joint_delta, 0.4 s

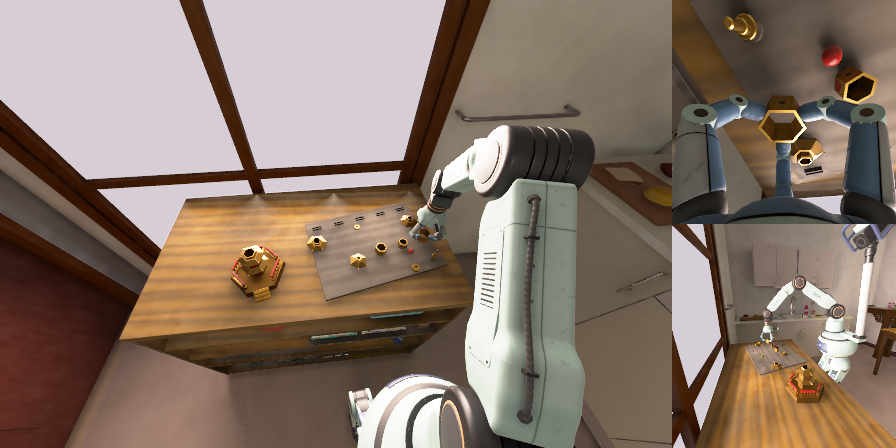R joints 18 45 89 3 41 -70, 523 -179 37, 0 0 -100, 64 76 0, 38, tips 0 -29 132, 23 12 131, -22 12 131. Torso joints 307. Base. Head -6 50. Camera 47 201 715, 64 -7 -77, -11 -99 0

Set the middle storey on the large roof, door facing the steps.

R423432573489492476485t500504498i492496496m508496496
